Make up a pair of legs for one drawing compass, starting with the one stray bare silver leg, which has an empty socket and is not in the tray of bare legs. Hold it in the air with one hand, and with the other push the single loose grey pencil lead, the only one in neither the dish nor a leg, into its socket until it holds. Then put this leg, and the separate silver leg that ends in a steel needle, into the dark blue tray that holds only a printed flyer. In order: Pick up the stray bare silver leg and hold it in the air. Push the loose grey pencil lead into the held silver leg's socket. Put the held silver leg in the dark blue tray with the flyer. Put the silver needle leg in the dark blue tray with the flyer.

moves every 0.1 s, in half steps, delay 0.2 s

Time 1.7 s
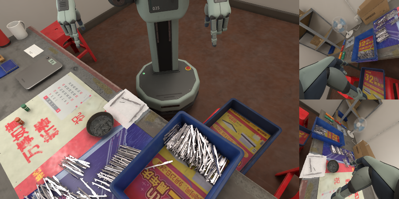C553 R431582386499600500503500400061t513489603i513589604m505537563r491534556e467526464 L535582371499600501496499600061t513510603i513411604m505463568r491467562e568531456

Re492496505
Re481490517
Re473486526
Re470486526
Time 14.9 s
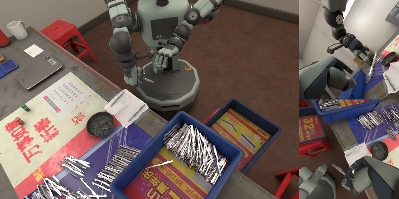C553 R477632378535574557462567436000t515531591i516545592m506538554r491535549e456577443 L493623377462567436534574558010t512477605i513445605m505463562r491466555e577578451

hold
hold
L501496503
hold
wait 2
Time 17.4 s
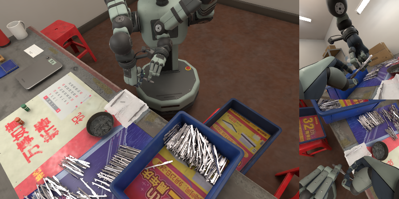C553 R477632378535574557462567436000t515531591i516545592m506538554r491535549e456577443 L483633376459555428489576564009t512476605i513446605m505463562r491466555e547583441

Lt500498500i500501500
Lt500495500i500505500
Lt500495500
Lt500495500i500505500
Lt500495500i501505500
Lt500495500i501505500
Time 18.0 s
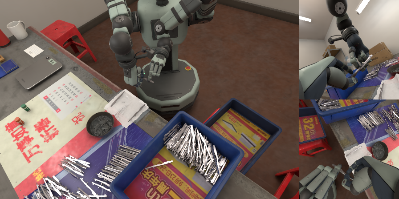C553 R477632378535574557462567436000t515531591i516545592m506538554r491535549e456577443 L484633376459555428489576564004t512472605i513449605m505463562r491466555e547583441

Lt500495500i501505500
Lt500495500i500505500
Lt500496498i500504498
Lt501492496i501508496m500500497r500500498
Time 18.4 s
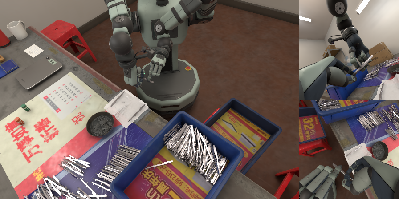C553 R477632378535574557462567436000t515531591i516545592m506538554r491535549e456577443 L484633376459555428489576564000t513468605i514453606m505463562r491466555e547583441

Lt501491496i501508496
Lt501487496i502510496r500500497
Lt501488497m500500497
Lt501489497r500500498
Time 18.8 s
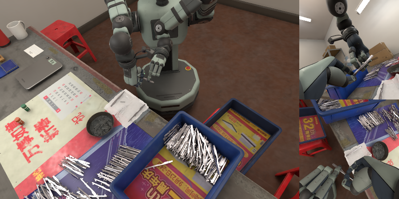C553 R477632378535574557462567436000t515531591i516545592m506538554r491535549e456577443 L484633376459555428489576564000t512467604i514455605m505463560r491466554e547583441

hold
Rt500504498i500497498r500501499 Lm500500497r500500498
Rt500501499i500499499r500500499
Rt500499500i500501500r500499500 Lr500500498
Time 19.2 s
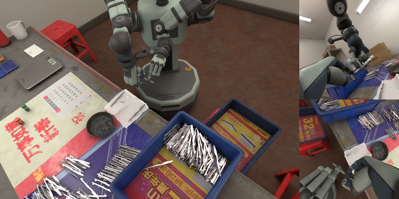C553 R477632378535574557462567436000t515531591i516545592m506538554r491535549e456577443 L484633376459555428489576564000t512466605i514454606m505463558r491466552e547583441

Rr500499501 Lm500500498r500499498
Rt500498500i500501500r500500501
Rt500496500i499505500m500499503r500500503
Rt500497500m500500505r500499504 Lt502490497m500499498r500499498
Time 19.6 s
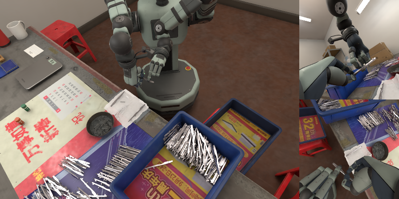C553 R477632378535574557462567436000t515531591i516546592m506538554r491534549e456577443 L484633376459555428489576564000t512466605i514454606m505463555r491465549e547583441

Rm500499506r500499505
Rm500500505
Rm500500502
Rm500500502r500500501
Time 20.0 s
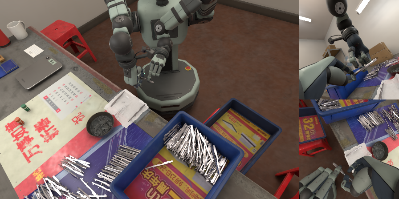C553 R477632378535574557462567436003t514528591i515551592m506537559r491534553e456577443 L484633376459555428489576564000t512466605i514455606m505462553r491464548e547583441

hold
hold
hold
Rr500500501
R503500502 Lt503490496
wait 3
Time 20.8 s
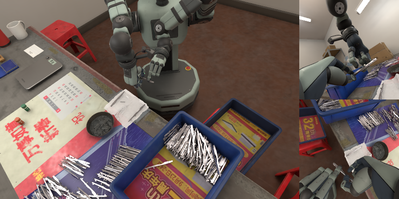C553 R477632378535574557462567436004t514528591i515551592m506536562r491534556e456577443 L484633376459555428489576564000t512466605i514455606m505462552r491464547e547583441

R491486495
R480472486
R465462481493496503500
R453460481484492507500
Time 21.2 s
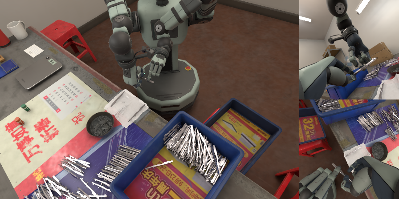C553 R476630377535575557462567436004t514528591i515551592m506536562r491534556e456578443 L484633377459555428489576564000t512466604i514455606m505462552r491464547e547583441

R451468489476488509500
R454482498470486512500t500501500i500499500 L500498504498500499500
R459496503468486514500t500503499i500498499r500500499 L501498503499504495500
R459506506468486514500t500501500i500499500r501500500 L503496499499508490500
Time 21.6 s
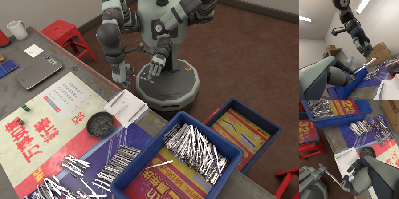C553 R466624373527582550464557426004t514528591i515551592m506536562r491534556e455576444 L484633376459555428489576564000t512466604i514455606m505462552r491464547e547583441

R462520505467486513500t500502499i500498499r500500499 L505494496499512483500
R461532507467486513500t500499500i500500501r500500501 L502494497497516477500t503490497
R461548507470486512500t500499500 L502492497497518475500
R464558506470486512500t500499500 L500492496498518476500
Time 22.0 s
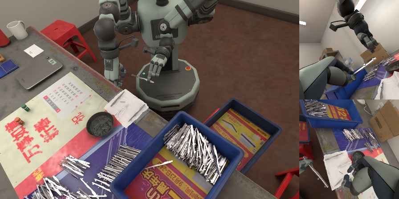C553 R458626373516593534467537413001t515529590i515550591m506536562r492534555e454569455 L484632376459557429497577564000t512466604i514455606m505462552r491464547e551581443

R469564505472488511500 L500494496499518478500
R472562504476490509500i500500499r500500499 L499494497498516480500
R476556505481492508500 L501494498498512485500
R479546504483492506500 L500496500498510487500
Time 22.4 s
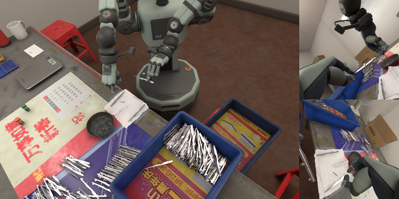C553 R449639374505599513474514404002t514529590i515550592m506536562r491534556e452566461 L484631375461564433521577561000t513467605i514455606m505462552r491464547e556576449

R484536504485494505500 L500496500499508490500
R489526503491496504500 L500496500500508493500
R495514501495498504500 L500496500
R499504502
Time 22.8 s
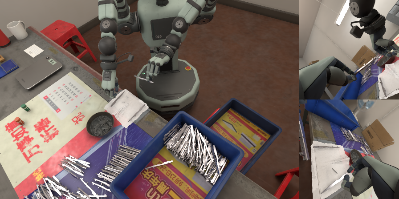C553 R445649374501600502479502402002t514529590i515550591m506536562r491534555e450566461 L483630374462566435532575558000t513467605i514455606m505462552r491464547e557574451

hold
hold
hold
hold
hold
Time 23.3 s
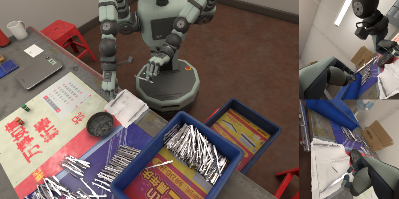C553 R445650374499600501479500402002t514529590i515550591m506536562r491534555e450566461 L483630374462567436534575557000t513467605i514455606m505462552r491464547e558574451

R509510496498496499500
R515524490499492497500
R518534490499492497500
R515532490498494499500
R509528496500496500500
R504520500 L501498503498500499500
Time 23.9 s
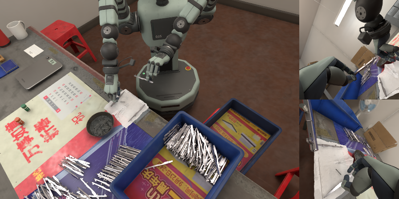C553 R447654372501600500483500401002t514529590i515550591m506536562r491534555e450568458 L483630374462567436534575558000t513467605i514455606m505462552r491464547e558574451

R502512501
hold
hold
hold
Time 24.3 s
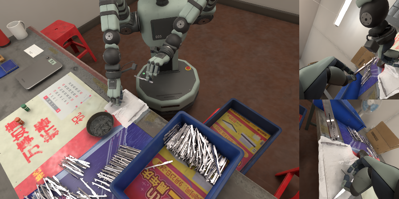C553 R448659371501600500485500401002t514529590i515550591m506536562r491534555e450569454 L483630374462566436534575557000t513467605i514455606m505462552r491464547e558574451

R501500503 Lt504490497
R501504503
R501510503
R500512500
R500510500
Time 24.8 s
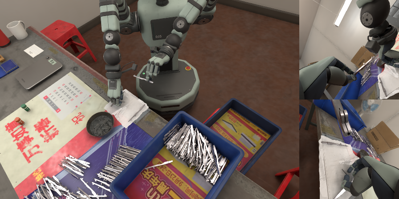C553 R448659371501600500485500401002t514529590i515550591m506536562r491534555e450569454 L483630374462566436534575557000t513467605i514455606m505462552r491464547e558574451

R501498503i500501501
Rt500502500i500499501
Rt500504499i500497499m500500497r500500498
hold
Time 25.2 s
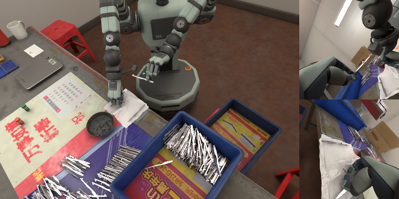C553 R448661371501600500485500401001t514529590i515549591m506536562r491534555e450570453 L483630374462566436534575557000t514467605i514455606m505462552r491464547e558574451

Rr500500497 Lt501489496i501511496
Rt500502500i500498500m500500497
Rt500499502i500500502m500500503r500500502
Rt500502502i500498502
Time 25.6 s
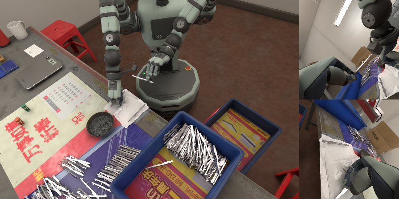C553 R448661371501600500485500401000t515532589i516547590m506536560r491534553e450570454 L483630374462566436534575557000t514467605i514455606m505462552r491464547e558574451

Rt500503501i500497501
Rt500504500i500496500
Rt500504500i501496500
Rt500501499i500499499
